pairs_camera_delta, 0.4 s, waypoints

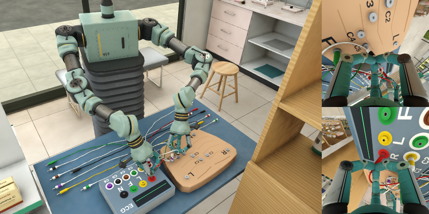R -31 265 1001, 40 83 39, -6 -40 91, 1, tips 0 -9 133, 5 3 130, -8 6 133. L 79 204 1108, -7 99 15, 84 14 -53, 1, tips 0 8 133, 6 -3 130, -7 -6 134. Base. Camera 929, 4 -79 -61

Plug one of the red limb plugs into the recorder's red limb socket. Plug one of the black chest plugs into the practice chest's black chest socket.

R: position x=-9 y=-1 z=+3 rotation rx=+0.2 ry=-0.1 rz=+0.2 grip=-1 thumb thumb_x=+0 thumb_y=+9 thumb_z=-6 index index_x=-7 index_y=-5 index_z=-5 middle middle_x=+11 middle_y=-8 middle_z=-9 | L: position x=+3 y=-4 z=+12 rotation rx=+0.6 ry=+0.0 rz=-0.1 grip=-1 thumb thumb_x=+0 thumb_y=-9 thumb_z=-7 index index_x=-6 index_y=+3 index_z=-5 middle middle_x=+12 middle_y=+10 middle_z=-11 | base forward=+0 left=+0 turn_left=+0.0
